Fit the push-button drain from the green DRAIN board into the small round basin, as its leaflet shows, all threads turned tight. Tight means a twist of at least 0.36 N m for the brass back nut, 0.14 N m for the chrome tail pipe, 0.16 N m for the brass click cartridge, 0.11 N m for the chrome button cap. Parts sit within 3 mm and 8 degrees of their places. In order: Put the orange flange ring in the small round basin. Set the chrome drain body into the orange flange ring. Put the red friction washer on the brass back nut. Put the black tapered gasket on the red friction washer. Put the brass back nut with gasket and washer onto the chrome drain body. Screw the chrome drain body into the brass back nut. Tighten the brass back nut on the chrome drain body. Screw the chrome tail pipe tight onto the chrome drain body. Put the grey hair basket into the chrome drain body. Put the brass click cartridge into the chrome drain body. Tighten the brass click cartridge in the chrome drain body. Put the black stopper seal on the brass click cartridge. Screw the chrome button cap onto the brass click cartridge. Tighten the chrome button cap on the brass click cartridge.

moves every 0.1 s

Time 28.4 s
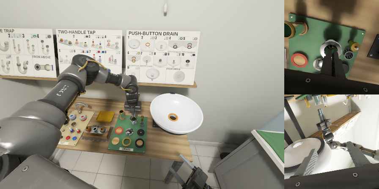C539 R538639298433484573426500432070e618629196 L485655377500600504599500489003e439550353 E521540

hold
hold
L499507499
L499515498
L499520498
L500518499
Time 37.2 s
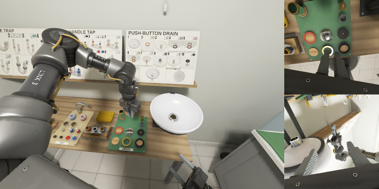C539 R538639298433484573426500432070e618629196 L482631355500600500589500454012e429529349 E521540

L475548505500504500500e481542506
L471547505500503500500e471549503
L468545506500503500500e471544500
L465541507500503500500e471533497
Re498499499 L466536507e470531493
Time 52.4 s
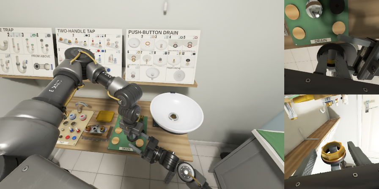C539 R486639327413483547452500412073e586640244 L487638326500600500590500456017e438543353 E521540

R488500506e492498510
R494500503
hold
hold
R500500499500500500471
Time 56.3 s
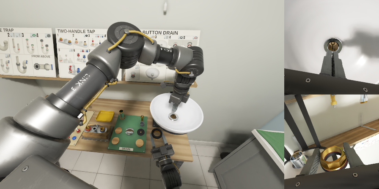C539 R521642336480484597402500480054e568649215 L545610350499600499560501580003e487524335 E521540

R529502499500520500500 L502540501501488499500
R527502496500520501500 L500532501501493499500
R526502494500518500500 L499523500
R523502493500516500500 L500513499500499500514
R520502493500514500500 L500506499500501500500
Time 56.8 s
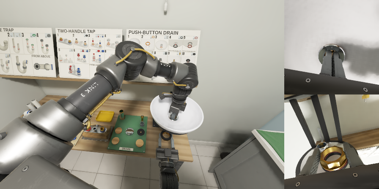C539 R536643334512485598401500513054e555649209 L546625350500600500550500587006e489535338 E521540

R515501494500511500500
R511501496500508500500
R507501497500505500500
hold
R501499500
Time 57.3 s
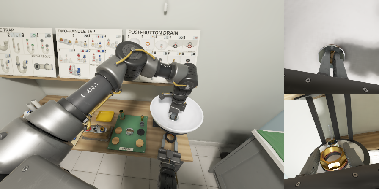C539 R541644331525485596403500525054e550649208 L546625350500600500550500586008e489535338 E521540

hold
hold
R500500500
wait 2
R502500507
R504499514
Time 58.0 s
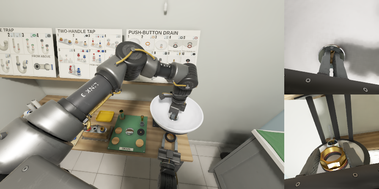C539 R541644332525485596403500525054e550649209 L546625351500600500550500586008e489535338 E521540

R506499521
R508499526
R509499530
R509499532e504498531
R509499529e504498528
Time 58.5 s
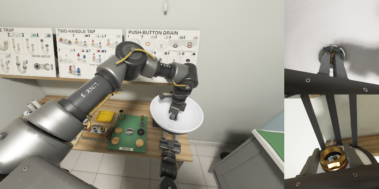C539 R545643346525484596403500525054e551648221 L546625350500600500550500586008e489535338 E521540

R507499524e503497523
R505499518e501498517
R504500512e501498512
R502501506
R501500502
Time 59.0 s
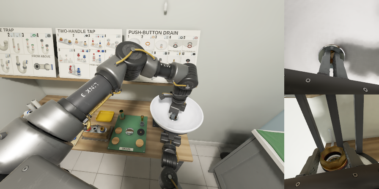C539 R547643354525485596403500525054e552647229 L546625350500600500550500586008e489535338 E521540

hold
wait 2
L500501500500500500500
R500498500 L500501500500492500500
R500496500 L500501500500480500500e500503501
R500495500 L500501500500472500500
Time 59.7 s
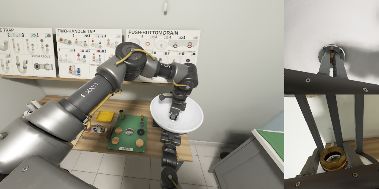C539 R547643354525485596403500525054e552647229 L546625350500600500543500590008e489535338 E521540

R500494500 L500502499500469500500
R500494500 L500501500500469500500e500501500
R499494501 L500501500500469500500
R500495501 L500502499500469500500
R500495500 L500501500500469500500e500500500
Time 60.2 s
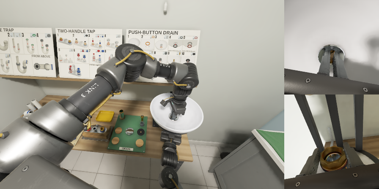C539 R547640354525485596403500525054e552647229 L546625350500600500491500600009e488537339 E521540

R500495500 L500501500500470500500
R500495500 L500501500500470500500e499502501
R500495500 L499501500500470500500e500499500
R500496500 L500501500500470500500
R500495500 L500501500500469500500e499503501
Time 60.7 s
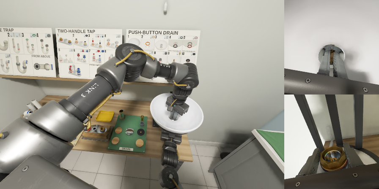C539 R547637354525485596403500525054e552647229 L546625350500600500437500578009e489537339 E521540

R500495500 L499501501500469500500
L500501501500478500500
R501497500501501500500 L499501500500490500500
hold
hold
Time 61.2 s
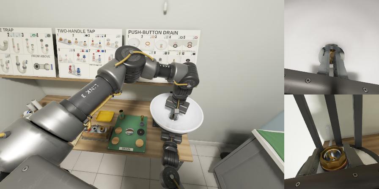C539 R547637354523485596403500524054e553647229 L546625350500600500417500556010e488538339 E521540

hold
hold
R501498500501501501500 L499501500
R501498500501500501500 L499501500500503500500
R500498500501494501500 L499501500500523500500
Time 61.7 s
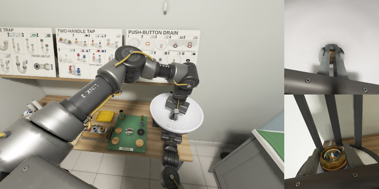C539 R547637354523485596403501523054e553647229 L546625350500600500420500560010e488538339 E521540

R499498500501488501500 L499501500500544500500e503488496
R499498500501484501500 L500501500500556500500
R499498500501483501500 L500501499500559501500
R498498500500483501500 L499501499500559501500
R498498500500483501500 L498501500500559501500e504486493
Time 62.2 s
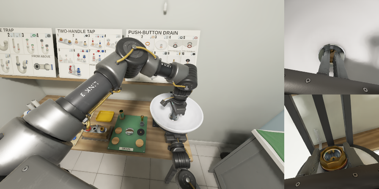C539 R546637354498485599400500498054e571648227 L546625350501600500494500600010e489532337 E521540

R498498500501483500500 L498500500500559501500
R498498500501482500500 L498500500500559501500
R498499499500483501500 L499500500500559501500e503496497
R498499499500483501500 L499501500500558501500e502500499
R498499499500483500500 L498500500500559501500e502501499
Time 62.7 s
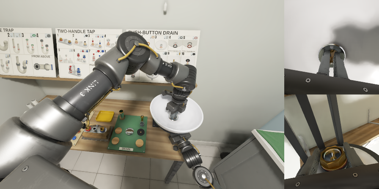C539 R544637354469485594405500468054e589643230 L546625350501600500583499556010e490528335 E521540

R498499499500483500500 L498500500500559501500e502501499
R499499499500483500500 L499500500500558501500e502501499
R499499499500483500500 L499500500500558501500e501500499
R499499498500483500500 L499500500501559501500e501500499
R499499498500483500500 L499500500501558501500e501500499
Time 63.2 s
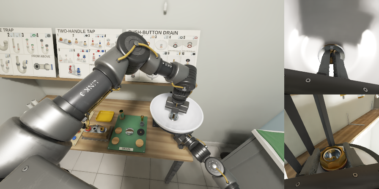C539 R543636353440484578421500439054e602636237 L546625350501600500585499448010e490528335 E521540

R499499498500483500500 L499500500500558501500e501500499
R499499498500483500500 L499500501500558501500e502499498
R499499498500483500500 L499500501500558501500e502499498
R499499498500482500500 L498500500500559501500e503499498
R499499498500483500500 L498500501500558501500e502498498
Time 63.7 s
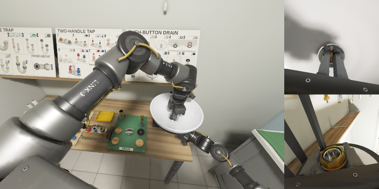C539 R542636352419484557443500418054e610627249 L546625350501600500499500400010e490528335 E521540

R499500498500483500500 L499500501500558500500e501499499
R499500498500483500500 L499500500500558500500e501501500
R499500498500483500500 L499500501500557501500e501500499
R499500498500483500500 L499500501500559501500e502498498
R500500498500484500500 L499500501500554500500
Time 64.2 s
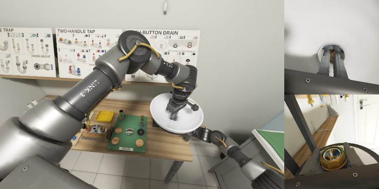C539 R542636351406483530469500405054e610615266 L546625350500600500414500450010e491527334 E521540

R500500498500490499500 L498500501500535500500
R500500499
hold
hold
R500500500500500500500
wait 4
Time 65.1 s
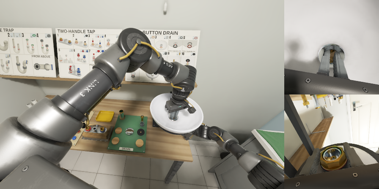C539 R542636351404484525475500403054e608610272 L546625350501600500405500469010e491526334 E521540

R500500500
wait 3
R501500500500499500512 L499500500500500500496
R501500499500500500500 L499500500500497500500
R501500500500506500500 L499500500500478501500
R500500501500514500500 L500500500500456500500
R501500502500518500500 L501500500500444500505
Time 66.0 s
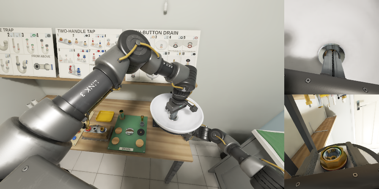C539 R542636351407484532467500406066e610615266 L546625350500600500418500443001e491528334 E521540

R502500502500519500500 L500500499500442500500
R502500503500519500500 L500500499500442500500
R502500502500519500500 L500500500500441500500
R502499502500519500500 L500500500500442500500
R502500502500519500500 L500500500500442501500
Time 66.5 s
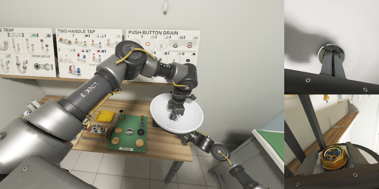C539 R543636353420484558441500419066e609628248 L546625350500600500498500400003e488535338 E521540

R502500502500519500500 L500500500500442501500e501507501
R502499502500518500500 L500500500501443500500e501498499
R501500501500518501500 L500500500501442500500e500496499
R501500501500519501500 L499500499500442500500e500500500
R501500501500519500500 L500500499500441500500e500501500
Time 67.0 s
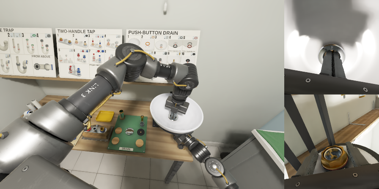C539 R544636354447485583416500446066e600638235 L546625350500600500590500456003e488536338 E521540

R502499502501519500500 L500500500500442500500e501502500
R502500501501519500500 L500500500500442500500e500500500
R502500501500519500500 L500500500500443500500e500499500
R502500501500518500500 L499499500500443500500e500499500
R502500500500518500500 L500500500500442500500e500500500
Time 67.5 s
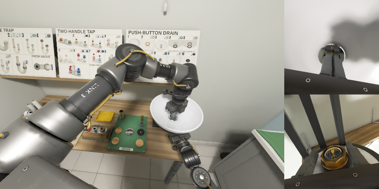C539 R545636354473484595404500473066e583645228 L546626350500600500589500546003e488537338 E521540

R503500500500519501500 L500500500500442500500e499499500
R502499500500519501500 L500500500500442500500e500500500
R502500500500519500500 L500500500500442500500e500500500
R502500500500519500500 L500500500500442500500e501502500
R502500500500519500500 L500500500500441500500e500500500
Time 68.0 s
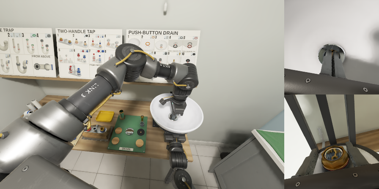C539 R547636354509484598400500509066e562648227 L546625350500600500496500600003e488537339 E521540

R502500500500517500478 L500500500500446500514e501498499
R501499500500511500500 L500499500500466500500
R500500500500503500500 L500500499500491500500
R500500500500493500500 L500500500500521500500
R499500500500486500500 L500500500500544500500e502488496
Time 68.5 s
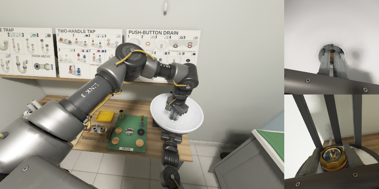C539 R547636354523484596403500523054e553647228 L546625350500600500451500587009e489536338 E521540

R499500500500482500500 L500500500500556500500
R498500500500481500500 L500500500500559501500
R498500500500481500500 L499500500500559501500e507484491
R498500500501481500500 L499500500500559501500e506487492
R498499500501481500500 L499500500500558501500e505494495
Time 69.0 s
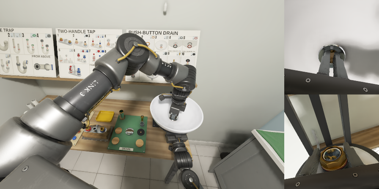C539 R546636354490484598401499490054e574647227 L546625350501600500555499584009e490529336 E521540

R498500500500481500500 L499500500500559501500e504498497
R498500500500481499500 L499500500500558502500e503500498
R498500499500481499500 L498500500500558502500e502502499
R498499499500481499500 L498500500500558501500e504500498
R498499499500481499500 L498500500500558501500e503499498
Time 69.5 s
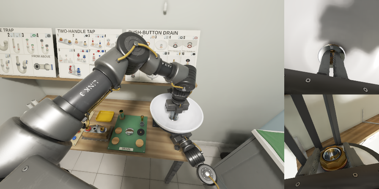C539 R544636354462484591408499461054e593642232 L546625350501600500600499506009e490528335 E521540

R498500498500481499500 L499500500500559502500e503501498
R499500498500481499500 L499500500500558502500
R499500498500481499500 L499500500500558502500e503498497
R498500498500481499500 L498500500500558501500e502500499
R499500498500482499500 L498500501500558501500e501502500
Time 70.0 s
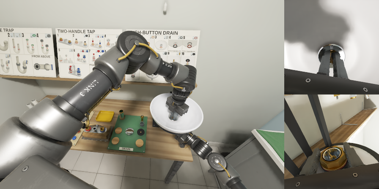C539 R543636353432484571428500431054e605633242 L546625350501600500547500412009e490527335 E521540

R499500498500482499500 L498500501500558501500e503501499
R499500497500481499500 L499500501500558501500e504500498
R499500497500481499500 L499500500500558501500e502500499
R499500497500481499500 L499500501500558501500e502501499
R499500497500481499500 L498500501500557501500e502501499
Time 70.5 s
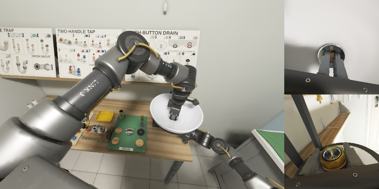C539 R542636352412484545454500411054e610622258 L546625350501600500448501415009e490528335 E521540

R499500497500481499500 L498500501500558501500e502500499
R500500497500483499512 L499500502500554501497
R501500499500489499500 L499500502500535501500
L498500502500512501500
R499500500500506500500 L500499499500481500500
